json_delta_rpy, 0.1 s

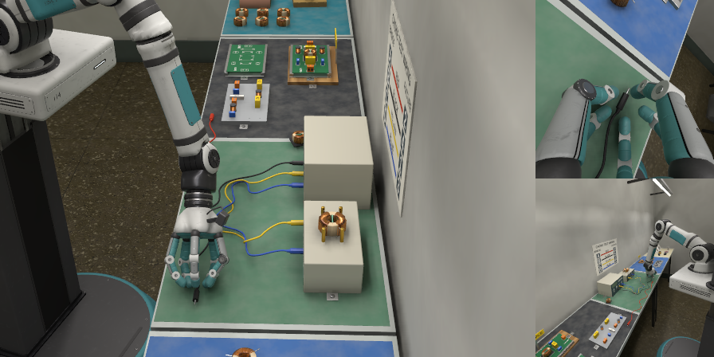R 601 -265 34, 24 -66 -72, -97 -12 -21, 40, tips 0 -27 146, 25 -9 147, 17 23 146, -17 23 146, -27 -9 146. Base. Camera 1148 -1272 1037, -30 78 -55, 94 35 -1

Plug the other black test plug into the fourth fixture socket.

{"arm": {"position": {"x": 0.1, "y": -0.2, "z": -3.3}, "rotation": {"roll": 0.0, "pitch": 0.0, "yaw": -0.4}, "grip": 0.13, "thumb": {"thumb_x": 0.0, "thumb_y": 3.8, "thumb_z": 0.0}, "index": {"index_x": -3.1, "index_y": 1.0, "index_z": 0.1}, "middle": {"middle_x": -2.3, "middle_y": -2.5, "middle_z": 0.1}, "ring": {"ring_x": 2.0, "ring_y": -2.6, "ring_z": 0.1}, "little": {"little_x": 3.5, "little_y": 1.1, "little_z": 0.1}}}
